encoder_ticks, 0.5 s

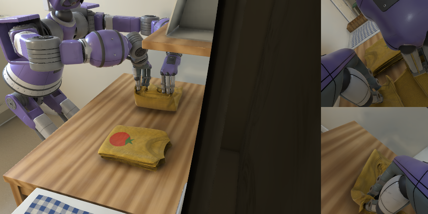R joints 132 37 -97 96 122 -63 -49, 490 -38 135, 1 -4 -100, -18 98 -4, 3, tips 15 33 124, 21 50 126, 5 51 127, -12 47 122. L joints 122 25 -86 74 112 -58 -37, 597 -20 134, 1 -8 -100, -18 98 -8, 1, tips 15 -35 125, 21 -51 126, 2 -50 125, -13 -47 122. Torso joints 323. Base. Camera 939 -919 592, -32 81 -49, 92 39 3
3546,2473,945,3143,3435,1331,1491,3,15,33,124,21,50,126,5,51,127,-12,47,122,3438,2332,1071,2886,3321,1387,1627,1,15,-35,125,21,-51,126,2,-50,125,-13,-47,122,323,0,0,2048

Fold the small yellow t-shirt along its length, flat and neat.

3585,2374,954,3126,3418,1330,1590,0,20,72,105,18,26,113,5,36,119,-12,47,122,3444,2440,1103,2955,3358,1359,1595,0,21,-76,104,18,-26,114,5,-39,119,-13,-48,122,323,0,0,2048
